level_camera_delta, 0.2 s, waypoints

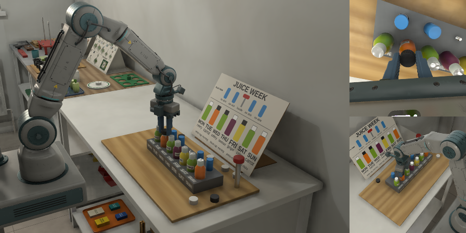R -33 621 1346, 1 100 1, 76 -1 -65, 28. Base. Camera 1576, 0 38 92, 100 -1 0

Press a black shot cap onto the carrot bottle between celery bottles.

R500502500500499500516 B500500499
